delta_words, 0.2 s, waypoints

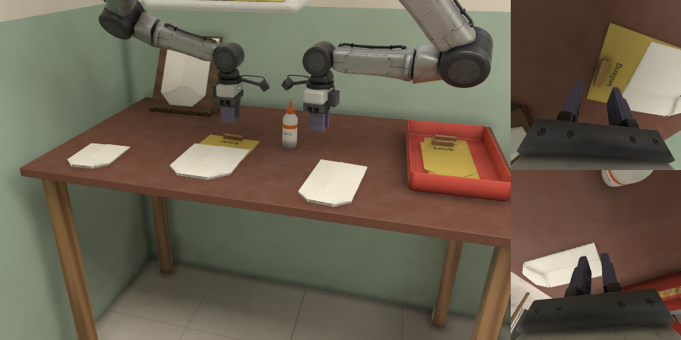R 167 413 1144, 5 100 3, 47 -5 88, 19. L -74 442 1300, 0 100 1, -27 1 -96, 42. Base. Camera 516, 0 43 90, 100 0 0

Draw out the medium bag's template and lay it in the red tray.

R left 61 near 13 tipaway 2 cw 5 tipleft 2 L right 5 down 8 near 9 tipnear 1 cw 5 B500500500
